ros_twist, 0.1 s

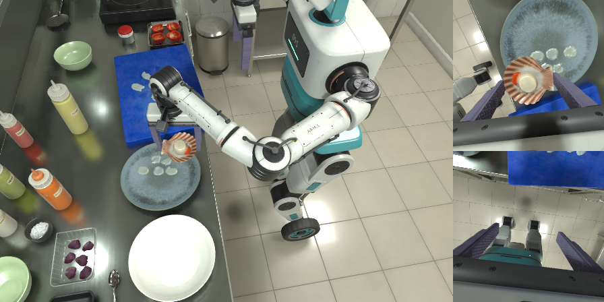R 302 -46 240, 0 0 -100, 0 -100 0, 128. L 530 179 95, 0 0 -100, 99 -17 0, 105. Camera 486 762 885, -10 -56 -82, -99 17 0

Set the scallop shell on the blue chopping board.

right_twist: {linear: {x: 0.000, y: 0.000, z: 0.000}, angular: {x: 0.00, y: 0.00, z: 0.00}}
right_gripper: {position: 0.128}
left_twist: {linear: {x: -0.036, y: -0.228, z: -0.002}, angular: {x: -0.04, y: 0.01, z: 0.16}}
left_gripper: {position: 0.099}
